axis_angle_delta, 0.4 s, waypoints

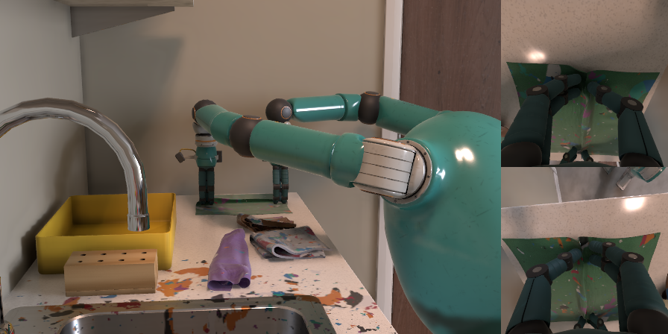R 519 -29 16, -1 1 -100, -67 74 2, 11, tips 0 -13 144, 12 14 146, -12 14 146. L 668 101 16, 0 1 -100, 67 -74 -1, 9, tips 0 13 144, 12 -13 145, -12 -13 145. Base. Camera -451 1310 412, 61 -77 -18, -78 -62 -1

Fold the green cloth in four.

right position: 0.0 0.0 -0.3; rotation: -0.36 0.93 -0.01 0.2; gripper: 0.0; thumb: 0.0 0.7 -0.1; index: 0.0 -0.6 -0.1; middle: 0.0 -0.6 -0.2
left position: 0.0 0.0 -0.4; rotation: 0.32 0.94 -0.07 0.1; gripper: 0.0; thumb: 0.0 -0.6 -0.2; index: 0.0 0.6 -0.2; middle: 0.0 0.6 -0.2
base: 0.0 0.0 0.0
